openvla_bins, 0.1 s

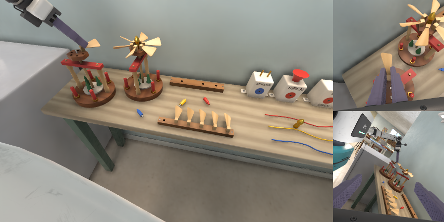R 360 103 179, -87 -32 37, 41 -89 21, 128. L -303 -245 541, 34 26 90, 76 49 -43, 11. Base. Head 24 49. Camera 466, 0 -66 -75

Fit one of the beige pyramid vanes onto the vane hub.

128 128 128 128 128 128 255 127 127 129 128 121 120 1 128 128 128 128 128
